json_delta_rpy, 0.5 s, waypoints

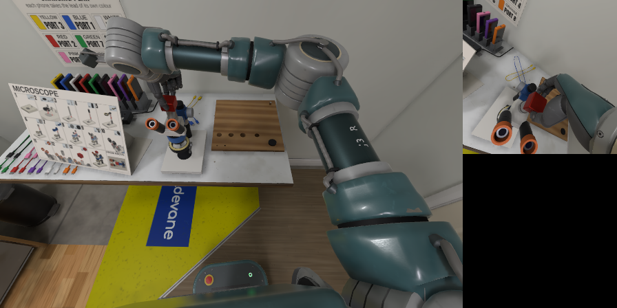R 585 139 281, 2 -1 -100, 99 -13 2, 36, tips 15 20 124, 24 71 126, 6 71 125, -10 42 56, -22 42 51. Base. Head -6 55. Camera 124 -8 620, 58 -6 -82, -10 -99 0

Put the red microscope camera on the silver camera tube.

{"arm": {"position": {"x": 0.7, "y": 3.9, "z": -3.0}, "rotation": {"roll": -0.1, "pitch": -0.4, "yaw": -1.8}, "grip": 0.22, "thumb": {"thumb_x": 0.7, "thumb_y": 8.0, "thumb_z": -1.0}, "index": {"index_x": 0.0, "index_y": -4.0, "index_z": -1.0}, "middle": {"middle_x": 0.0, "middle_y": -4.0, "middle_z": -1.0}, "ring": {"ring_x": -0.1, "ring_y": 0.2, "ring_z": -0.4}, "little": {"little_x": 0.7, "little_y": -0.9, "little_z": 0.8}}, "base": {"forward": 0.2, "left": 0.0, "turn_left": 0.0}}
